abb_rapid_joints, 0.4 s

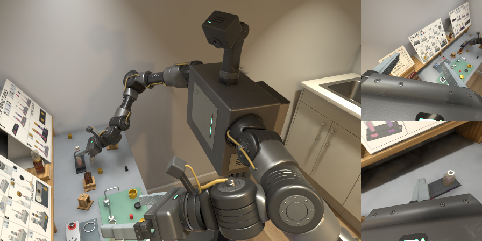R joints 62 51 -112 96 19 -54 -84, 630 -378 92, 85 -15 -51, -18 -98 0, 0. L joints 13 84 38 128 -68 15 -94, 450 411 558, 77 -49 -42, -63 -69 -36, 110. Torso joints 851. Base. Camera 464 736 978, -27 -79 -55, -95 30 3
T_ROB_R: MoveAbsJ [62.0,50.6,-111.5,95.8,18.8,-53.6,-84.1], vmax, fine, tool0;
T_ROB_R: g_MoveTo 0.0;
T_ROB_L: MoveAbsJ [13.2,84.3,37.5,127.9,-67.7,14.7,-93.9], vmax, fine, tool0;
T_ROB_L: g_MoveTo 110.0;
Set_torso [850.8];
Set_base [0.0,0.0,0.0];

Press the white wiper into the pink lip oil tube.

T_ROB_R: MoveAbsJ [61.9,50.6,-111.2,95.4,17.9,-53.0,-83.3], vmax, fine, tool0;
T_ROB_R: g_MoveTo 0.5;
T_ROB_L: MoveAbsJ [12.9,85.2,36.6,127.8,-66.4,14.5,-93.7], vmax, fine, tool0;
Set_base [0.1,0.0,0.0];
